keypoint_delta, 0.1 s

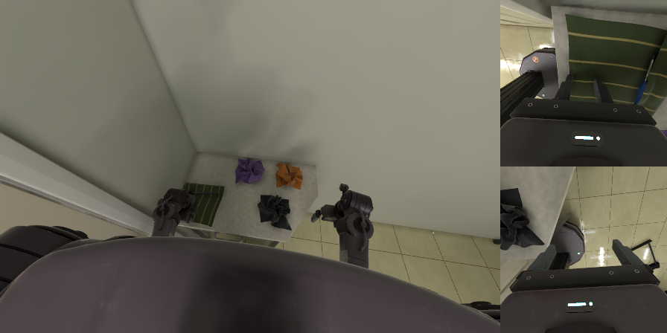R 319 693 178, 0 100 0, 99 0 -15, 110. L -269 784 232, 0 100 0, 17 0 99, 41. Base. Head 9 57. Camera 1597, 0 84 54, 100 0 0

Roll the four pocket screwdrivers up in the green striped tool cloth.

R500500500 L500501501499501495501501504 B500500500
